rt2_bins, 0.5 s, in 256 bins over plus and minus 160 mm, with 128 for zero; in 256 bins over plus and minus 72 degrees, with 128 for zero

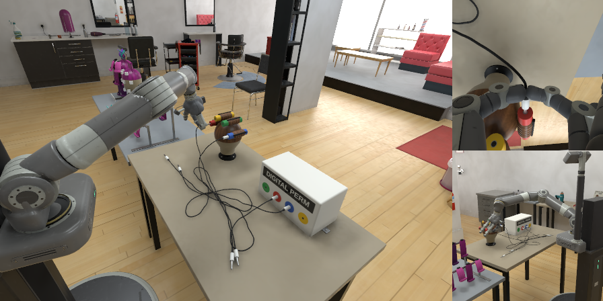R 636 474 176, 26 14 -96, -19 98 9, 0, tips 0 -14 158, 30 115 165, 0 7 161, -30 113 166. Camera 346 -621 724, 32 79 -52, 93 -36 3

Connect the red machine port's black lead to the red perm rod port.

0 138 130 129 128 128 128 255 128 128 128 128 130 126 128 128 128 128 129 127
